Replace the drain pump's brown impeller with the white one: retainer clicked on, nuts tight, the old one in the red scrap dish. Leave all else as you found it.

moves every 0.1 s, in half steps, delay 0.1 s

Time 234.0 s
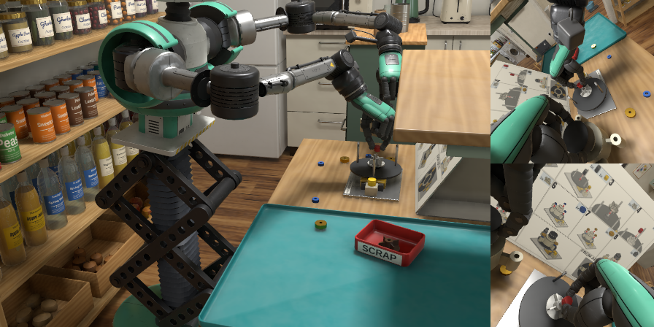C523 R573614542500600500593500463003t515533624i516558626m507545563r490543556l478542551e490562489 L585599577500600500508500600027t515482624i515425625m506455563r490457556l478458551e539551666

R500502500
hold
hold
R498504498
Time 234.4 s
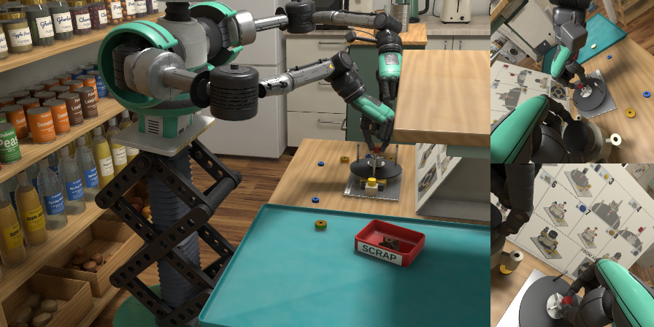C523 R573615542500600499593500463003t515533624i516558626m507545563r490543556l478542551e490562489 L585599577500600500508500600027t515482624i515425625m506455563r490457556l478458551e539551666

R500508498t502508498
R500508500
hold
hold
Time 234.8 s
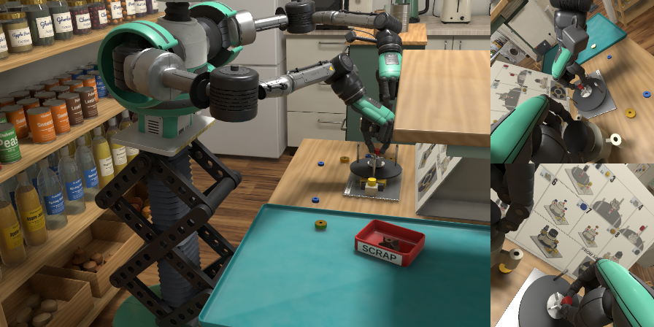C523 R573616541500600499593500463004t515533624i516558626m507545563r490543556l478542551e490563489 L585599577500600500508500600027t515482624i515425625m506455563r490457556l478458551e539551666

hold
hold
R498502498
R498504498
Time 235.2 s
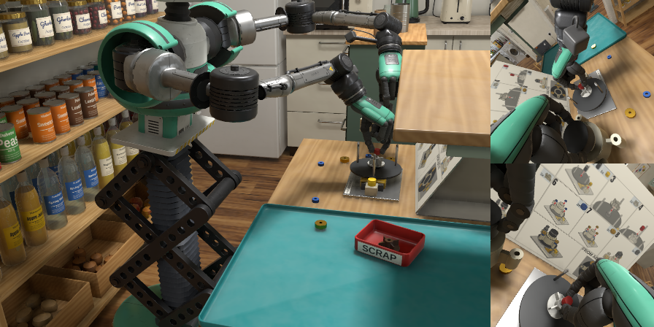C523 R573616541500600499593500463004t515533624i516558626m507545563r490543556l478542551e490563489 L585599577500600500508500600027t515482624i515425625m506455563r490457556l478458551e539551666

R500506500
R500506500
R500504500
R500502500
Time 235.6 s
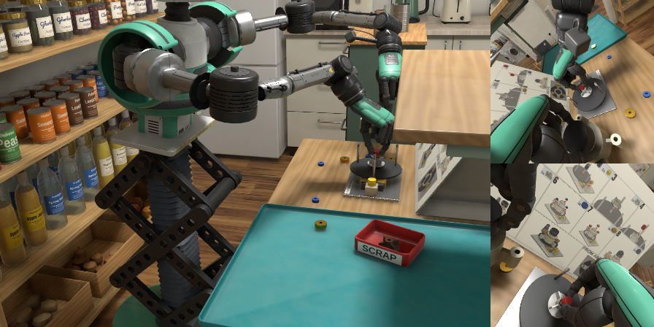C523 R573617541500600499593500463004t516533624i516558626m507545563r490543556l478542551e489563489 L585599577500600500508500600027t515482624i515425625m506455563r490457556l478458551e539551666

hold
hold
hold
R500502500500498500500t500505499i500496499
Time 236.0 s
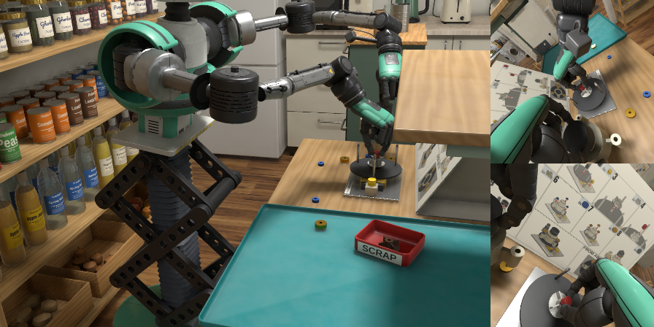C523 R573618541500600499593500463004t516532624i516557626m507545563r490543556l478542551e490564489 L585599577500600500508500600027t515482624i515425625m506455563r490457556l478458551e539551666

R500504498t500501500i500501500
R500504498500498500500t500499500
Rt500499500i500502500
Rt500498500i500502500
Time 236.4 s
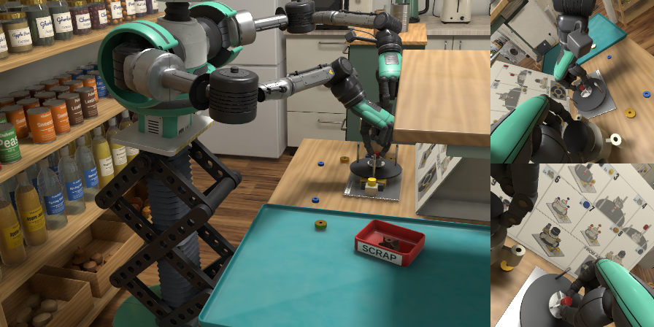C523 R573618541500600500594500465007t516530625i516559626m507545563r490543556l478542551e489564488 L585599577500600500508500600027t515482624i515425625m506455563r490457556l478458551e539551666

R498498500t500498500i500503500
R498482500500502500500t500495500i499507500m500498503r500499504l501498502
R502470500t500496500m500499504l500499503
R517474494500502500500t500499500m500499507r500498506l500498506
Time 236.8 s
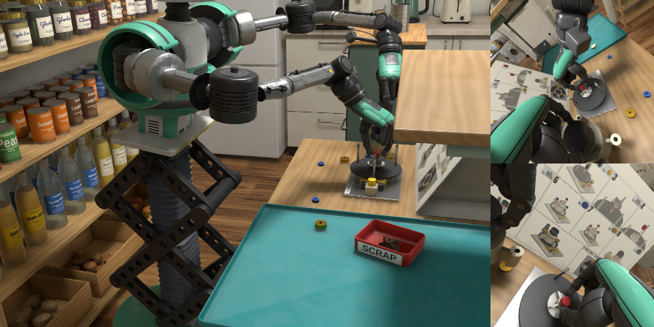C523 R573615541500600500593500464014t516526625i516565626m507544565r490542559l478540553e489563488 L585599577500600500508500600027t515482624i515425625m506455563r490457556l478458551e539551666

R532490490t499501500r500500504
R525502491m500500503r500501503l500500503
R510510497m499500502r500500502l501500502
R500514500m499500502
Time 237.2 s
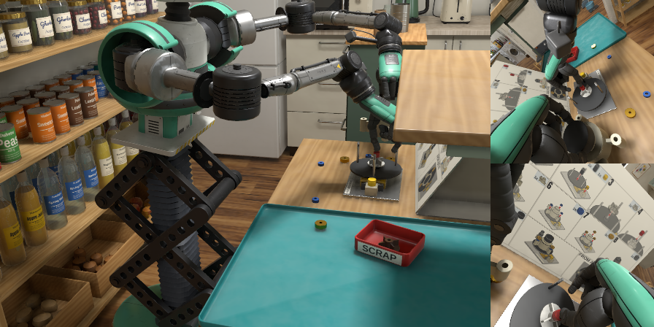C523 R578615540500600500593500463014t515527625i515567626m507544570r490542564l478540558e491563490 L585599577500600500508500600027t515482624i515425625m506455563r490457556l478458551e539551666

R498518500m500500502r500499501e498502500
R498526500m500500502r500499501l500500501e498504500
R500530498m500500502
R500532498t501500500m500500502r500499501
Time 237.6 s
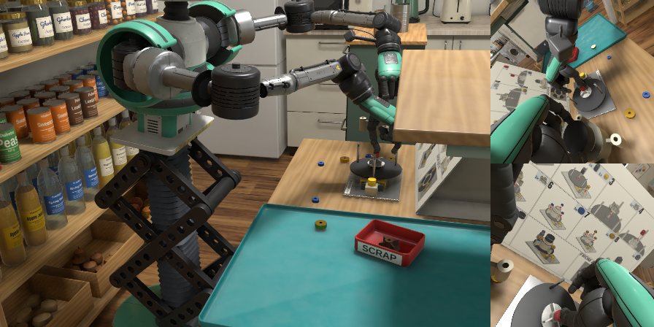C523 R578615540500600500593500464013t514527624i515567626m506543573r490540565l478539559e491563491 L585599577500600500508500600027t515482624i515425625m506455563r490457556l478458551e538551666

R500534496r500500501
Rl501500500
Rt502500501
hold
Rt503500501
R500530496
R500516496 Lt503474494
R500502498
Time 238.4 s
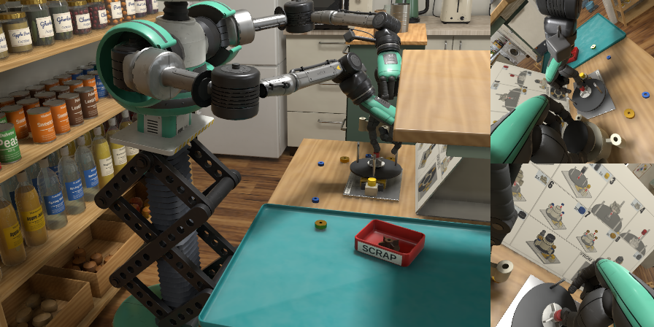C523 R578615540499600501593501464013t514527624i515567626m506543574r490540566l479539560e491563491 L585599577500600500508500600027t515482624i515425625m506455563r490457556l478458551e539551666

R500494498
R498490502
R481490508
R466496514t499500500
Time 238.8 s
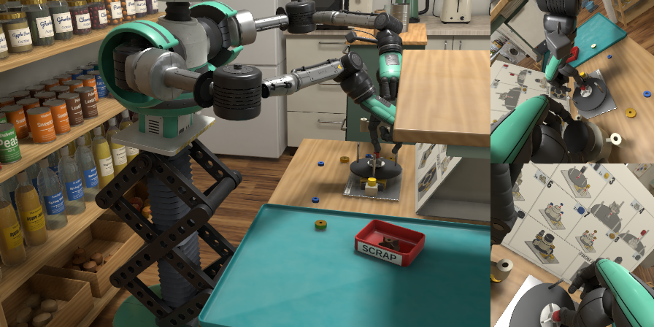C523 R577614540499600500593501463013t517527625i515567626m506543574r490540566l479539560e491562490 L585599577500600500508500600027t516482624i515425625m506455563r490457556l478458551e539551666

R472512511
R490524503
R500524500500500500500t499500500
R500518500
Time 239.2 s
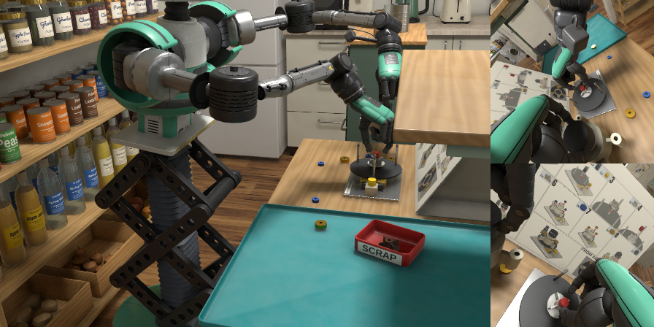C523 R573617541500600499593500463013t516527625i515567626m506543574r490540566l479539560e489564489 L585599577500600500508500600027t516482624i515425625m506455563r490457556l478458551e538551666

Re500498500
R498502500
hold
hold
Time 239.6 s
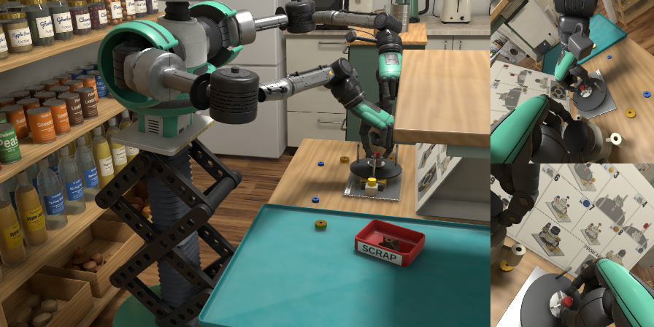C523 R573619541500600500593500463013t515527625i515567626m506543574r490540566l479539560e489564489 L585599577500600500508500600027t516482624i515425625m506455563r490457556l478458551e538551666

Rt500503500i500496500
R500500500t500505500i500494500
Rt500505500i500494500
Rt500505500i500493500
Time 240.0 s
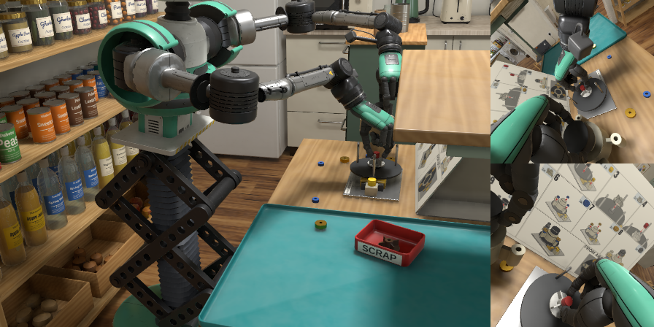C523 R573619541500600500593500463007t515530625i516562626m506543574r490540566l479539560e489564489 L585599577500600500508500600027t516482624i515425625m506455563r490457556l478458551e538551666

Rt500503499i500496499
Rt501507497i501493497m500500498r500500498l500500499
Rt501512496i502490496m500500497r500500497l500500497
Rt501514496i502489496m500500497r500500497
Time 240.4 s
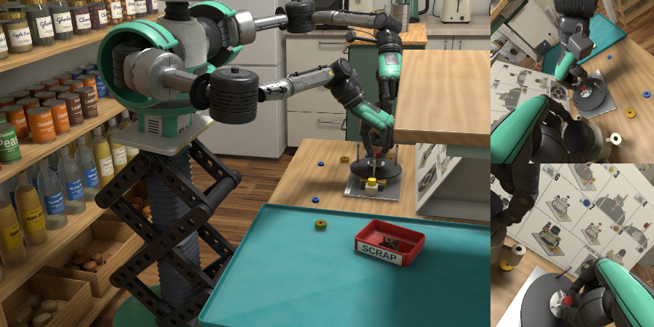C523 R573619541500600500593500463003t515532624i516557625m506544572r490540564l479539558e489564489 L585599577500600500508500600027t516482624i515425625m506455563r490457556l478458551e538551666

Rt501514496m500500497r500500497l501501497
R500496500m500500497r500500497
R500494500i502489496m500500497r500500497l501501498
R500492500m500500497r500500497l500500498
